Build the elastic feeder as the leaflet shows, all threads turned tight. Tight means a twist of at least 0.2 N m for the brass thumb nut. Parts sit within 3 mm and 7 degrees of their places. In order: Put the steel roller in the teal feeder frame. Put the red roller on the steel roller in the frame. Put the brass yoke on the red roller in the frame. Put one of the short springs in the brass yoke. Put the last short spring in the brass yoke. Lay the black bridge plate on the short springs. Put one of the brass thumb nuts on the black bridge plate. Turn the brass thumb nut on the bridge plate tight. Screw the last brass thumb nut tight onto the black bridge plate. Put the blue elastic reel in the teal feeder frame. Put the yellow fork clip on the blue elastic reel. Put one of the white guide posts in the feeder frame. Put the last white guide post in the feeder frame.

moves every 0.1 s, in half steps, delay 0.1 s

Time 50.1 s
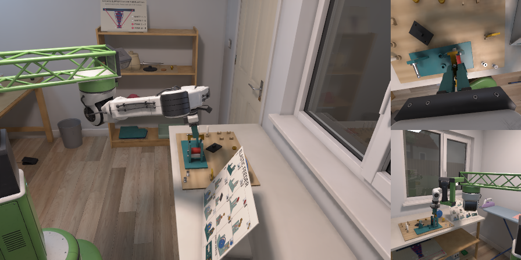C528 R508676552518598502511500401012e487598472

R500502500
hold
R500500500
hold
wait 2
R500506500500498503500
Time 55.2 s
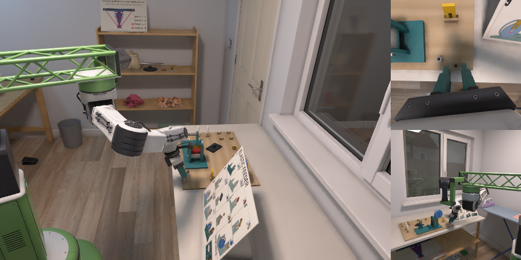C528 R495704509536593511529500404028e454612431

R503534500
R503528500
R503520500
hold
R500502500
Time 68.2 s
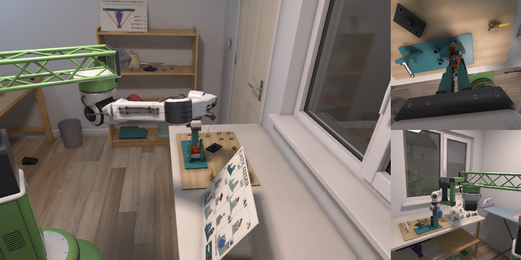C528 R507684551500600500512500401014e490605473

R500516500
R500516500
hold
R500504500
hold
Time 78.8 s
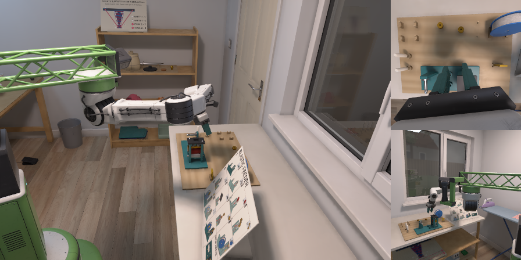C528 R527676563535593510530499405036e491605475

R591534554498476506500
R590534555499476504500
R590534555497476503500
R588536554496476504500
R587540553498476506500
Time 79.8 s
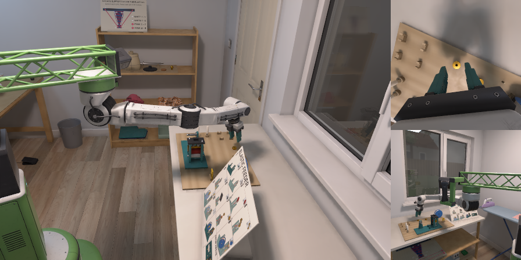C528 R567700586519597517566500425042e499631516

R500528500
R500514500
R500506500500500500500
hold
hold
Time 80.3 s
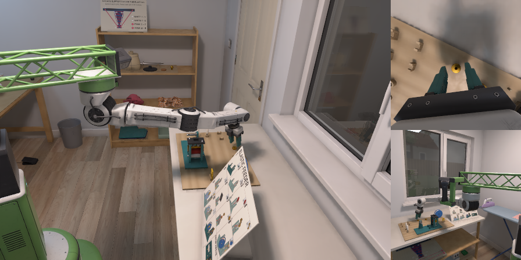C528 R567706586519597517567500426042e498636518

R500500500
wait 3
R500518500
R500534503
R500536503499498501500
R501526501
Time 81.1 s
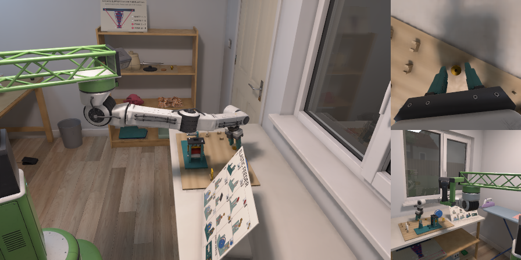C528 R567711587519597517567500426042e498638520

R500516500500500500500
hold
R500498500
R500498500500500500475
hold
hold
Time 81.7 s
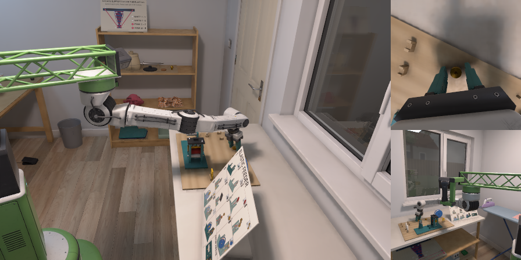C528 R567714587519597517568500426042e497640521

hold
hold
hold
hold
hold
R497480497500500500490
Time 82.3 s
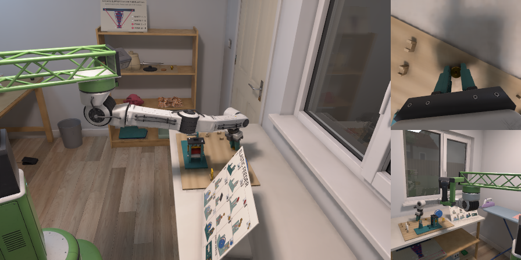C528 R567714587519597517568500426025e497640521

R491462495500502500500
R475450480500510500500
R454450465500516500500
R440446450500518500500
R433446446500520500500
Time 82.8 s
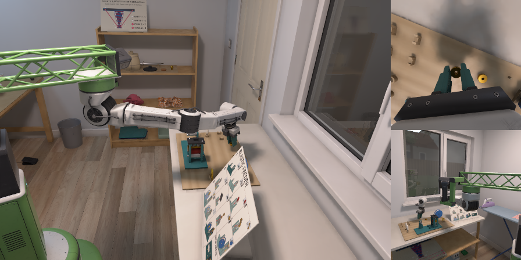C528 R561703582521596516562499421025e499633510

R431444445499522501500
R430442446500522503500
R430442446500522503500
R431444445499522501500
R433444446500522500500
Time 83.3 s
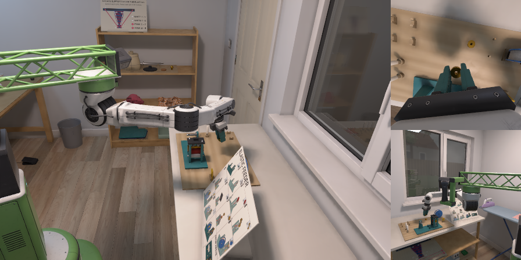C528 R542688567523597512545500411025e497620487

R430442446500522500500
R430442446499522501500
R433446446499522501500
R437454450500522503500
R446468458499520501500
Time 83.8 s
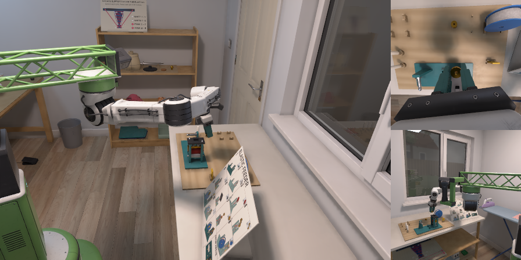C528 R524674553526596507526500403025e489606472

R467496477500512500500
R488520492
R499522499
R500510500
R500504500
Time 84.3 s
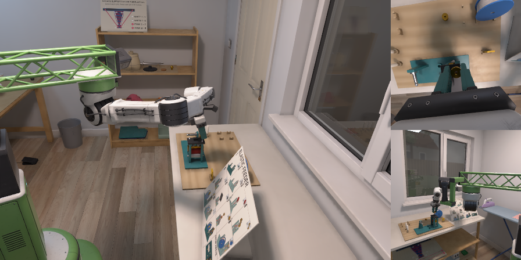C528 R518675549526597505519500402025e486603467

hold
hold
R500500500
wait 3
R500506500e503512503
R500512500500502503500
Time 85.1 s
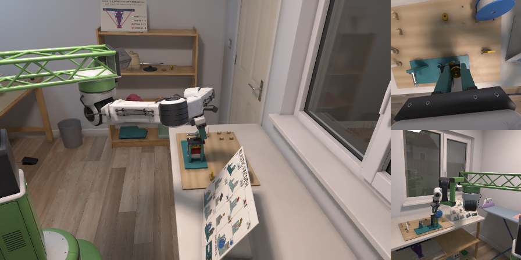C528 R518675549526596505519500402025e486604467

R500512500
R499510499500500500500
R497510500
R500510500
R500506500
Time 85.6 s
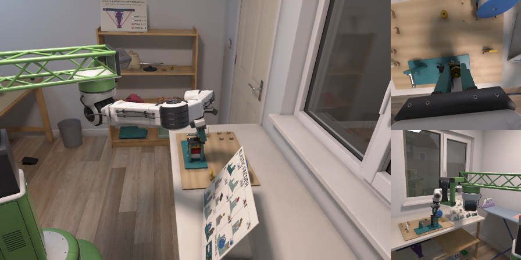C528 R518679549525597505518500402025e487607467

hold
hold
R500502500500514500500
R501502499500530500500
R501502499500536500500
R501502499500536500500
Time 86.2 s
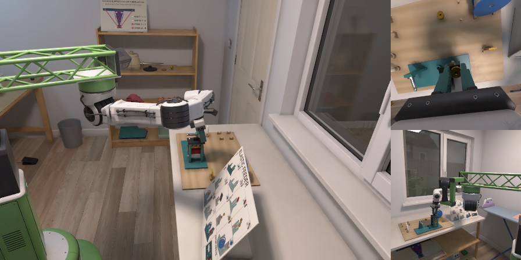C528 R518679549525597502508500400025e488606468

R501502499500536500500
R500502497500536500500
R500502497500536500500
R500502497500536500500
R499502499500538500500
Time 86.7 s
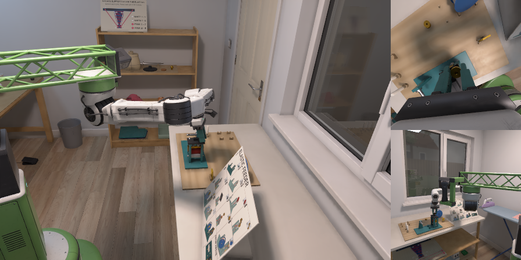C528 R518679548525597494476500403025e489605472

R499502499500534500510
R500502500500522500504
hold
hold
hold
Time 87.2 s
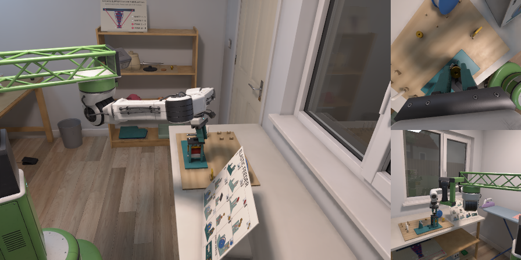C528 R518679548523597488454500411030e491604476

R499500499505500507500
R497502500508500515500
R496502502510500522500
R495502503513500525500
R496502502513500522500
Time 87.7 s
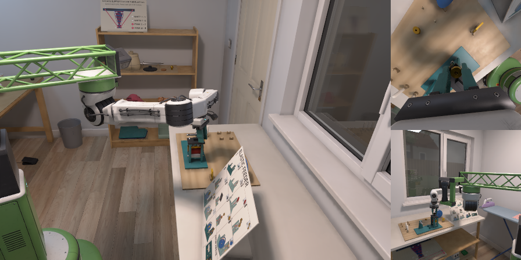C528 R518680548513599493454500411029e491608473

R497502500510500516500
R499502501505500510500
hold
hold
hold
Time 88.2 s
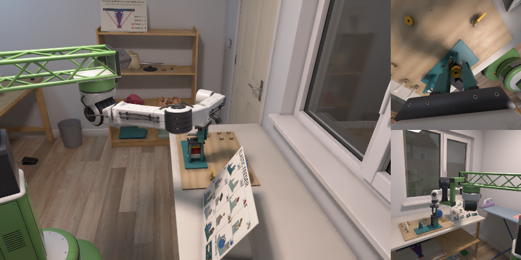C528 R517680549500600500454500411029e490613471

R497498495
R498498490
R513500485
R529500483
R526500491
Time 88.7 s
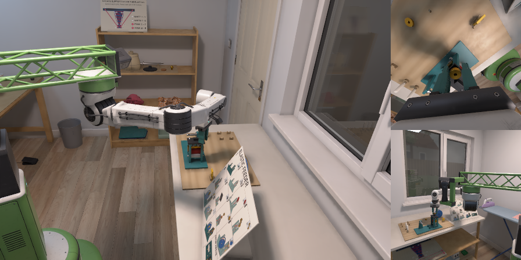C528 R519680547501600501454501411030e490613470

R509500508
R473500527
R445500532
R450498520
R479498497
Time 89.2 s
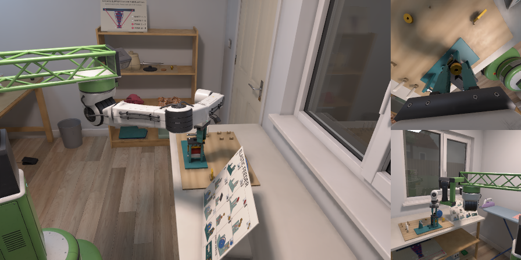C528 R514681550501600500454500411029e491612472

R524498476
R555500468
R550500480
R520500502
R475500526
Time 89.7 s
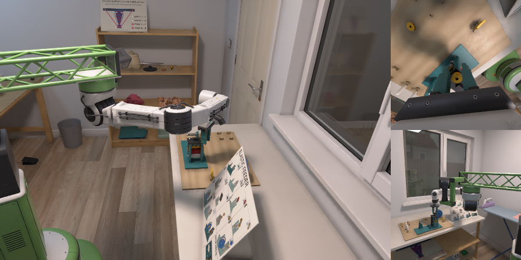C528 R521680547500600500454500411029e490613470

R445500532
R450498520
R479498497
R524498476
R555500468
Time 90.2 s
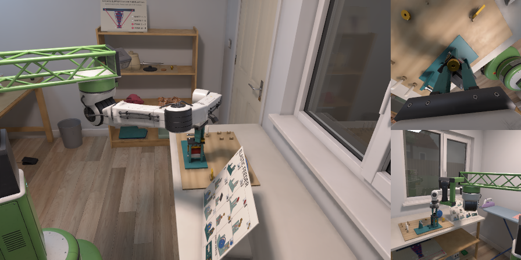C528 R513680550501600500454500411030e490612471

R550500480
R519500503
R475500526
R445498532
R450498520
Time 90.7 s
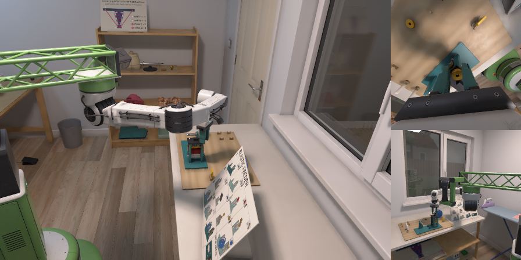C528 R517681549500600500454500411030e490612471

R479498497
R524498476e495510488
R555500468
R550500480
R519500503
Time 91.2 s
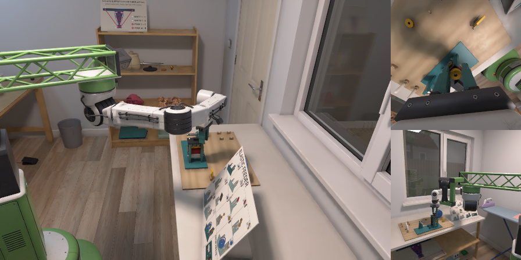C528 R520680546500600500454500411029e490613470

R475500526
R445500532
R450498520
R479498497
R524500476
